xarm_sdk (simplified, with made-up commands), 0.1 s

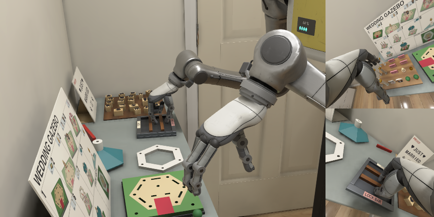R 397 -430 29, 0 0 -100, 92 -40 0, 11, tips 15 31 134, 16 70 136, 7 46 78, -11 43 71. L 552 200 218, 0 0 -100, -100 0 0, 104, tips 9 10 133, 25 -112 135, 6 -113 135, -11 -113 131. Base. Camera 866 688 596, -36 -84 -39, -91 41 -5
right.set_servo_cartesian([397.3, -430.4, 29.4, -179.7, -0.1, 66.3])
right.set_gripper_position(87)
right.move_thumb(15.4, 31.3, 134.3)
right.move_index(16.4, 69.9, 135.7)
right.move_middle(6.9, 46.2, 78.5)
right.move_ring(-10.6, 43.3, 71.3)
left.set_servo_cartesian([551.7, 200.2, 217.6, 179.9, 0.0, -90.0])
left.set_gripper_position(850)
left.move_thumb(8.8, 9.9, 133.1)
left.move_index(24.9, -112.4, 134.9)
left.move_middle(6.5, -112.6, 135.3)
left.move_ring(-11.3, -113.2, 131.3)
base.move(0.0, 0.0, 0.0)

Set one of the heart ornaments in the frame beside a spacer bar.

right.set_servo_cartesian([397.0, -431.0, 55.7, -179.7, -0.1, 66.3])
right.set_gripper_position(138)
right.move_thumb(14.4, 27.4, 134.3)
right.move_index(16.4, 73.7, 135.7)
right.move_middle(6.7, 47.4, 79.9)
right.move_ring(-10.6, 43.7, 70.5)
left.set_servo_cartesian([551.9, 200.2, 217.5, 179.9, 0.0, -90.0])
base.move(0.1, 0.2, 0.0)
